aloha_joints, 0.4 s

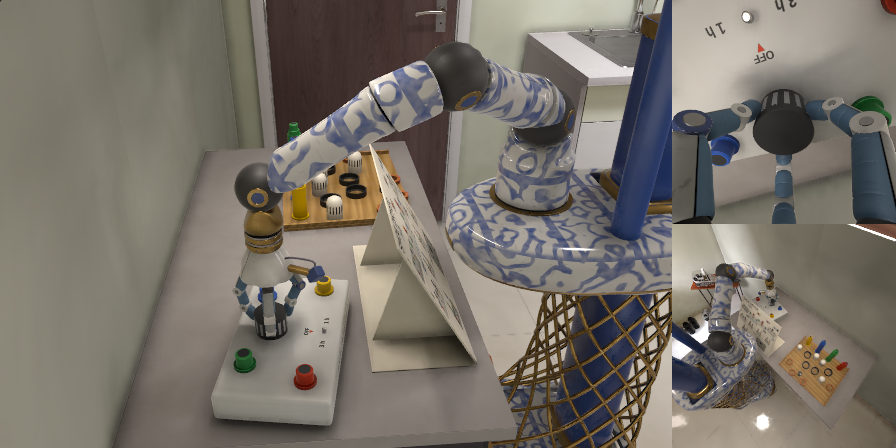R joints -47 59 -40 78 41 57 -34, 575 221 885, 2 0 -100, 84 54 1, 47, tips 0 -32 145, 26 16 145, -28 16 145. Torso joints 578. Base. Camera 494 1039 1552, -4 -86 -51, -100 6 -3
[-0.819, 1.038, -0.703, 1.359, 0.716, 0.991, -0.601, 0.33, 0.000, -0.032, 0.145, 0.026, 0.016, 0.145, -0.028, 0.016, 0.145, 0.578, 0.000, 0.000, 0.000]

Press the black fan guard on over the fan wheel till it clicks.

[-0.818, 1.026, -0.702, 1.364, 0.706, 1.000, -0.599, 0.23, 0.000, -0.004, 0.133, -0.007, -0.004, 0.126, 0.007, -0.004, 0.126, 0.577, 0.000, 0.000, 0.000]
